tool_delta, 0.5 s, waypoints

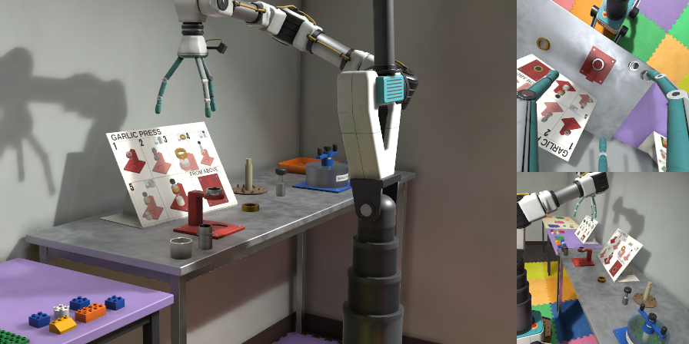R -177 204 2071, 0 100 0, -52 0 -85, 175, tips 0 -96 200, 83 48 200, -83 48 200. Base. Camera 551, 0 18 98, 100 -1 0

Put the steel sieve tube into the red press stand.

R517516535500500490481t500513500i489493500m511493500 B500499500
